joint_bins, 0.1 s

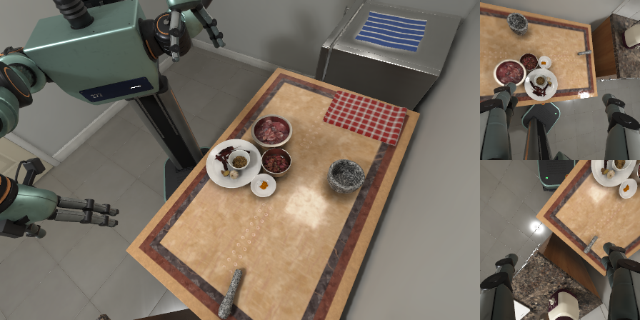R joints 107 -23 7 7 -113 -65, 622 11 480, 0 0 -100, 0 100 0, 126, tips 0 -75 146, 12 74 147, -12 74 147. L joints 64 131 142 -40 88 -12, 239 319 547, 48 4 -88, 59 -75 28, 126, tips 0 75 145, 12 -74 147, -12 -74 147. Torso joints 715. Camera 807 359 891, -52 0 -86, 19 98 -11

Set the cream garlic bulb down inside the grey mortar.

129 128 127 128 129 128 255 128 128 128 128 128 128 128 128 128 125 128 128 129 125 130 255 128 128 128 128 128 128 128 128 128 128
